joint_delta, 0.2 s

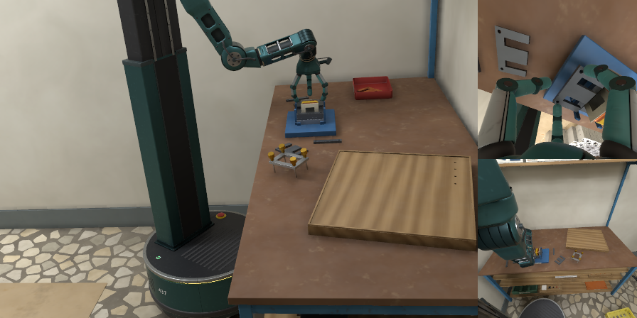R joints -44 20 84 39 -93 106, 337 348 79, 1 0 -100, 55 -83 0, 72, tips 0 -20 145, 49 28 153, -49 28 152. Torso joints 720. Base. Camera 1497 -1322 774, -62 66 -42, 76 65 -10

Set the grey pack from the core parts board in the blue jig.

R504499501497500502486i461478488m538478489 B500500500
